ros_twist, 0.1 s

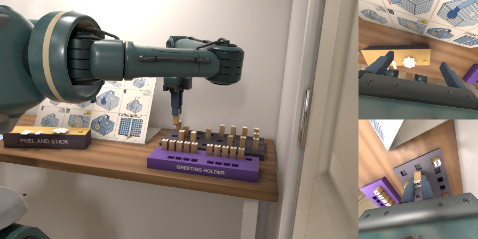R 455 -332 107, 1 0 -100, 98 -19 1, 15. L 356 -26 148, -1 0 -100, 0 -100 0, 110. Base. Camera -530 -570 353, 94 22 -26, 23 -97 3

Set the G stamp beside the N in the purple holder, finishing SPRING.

right_twist: {linear: {x: -0.076, y: -0.123, z: 0.029}, angular: {x: 0.02, y: 0.03, z: -1.47}}
right_gripper: {position: 0.000}
left_twist: {linear: {x: 0.000, y: 0.000, z: 0.000}, angular: {x: 0.00, y: 0.00, z: 0.00}}
left_gripper: {position: 0.110}
cmd_vel: {linear: {x: 0.000, y: 0.000}, angular: {z: 0.00}}
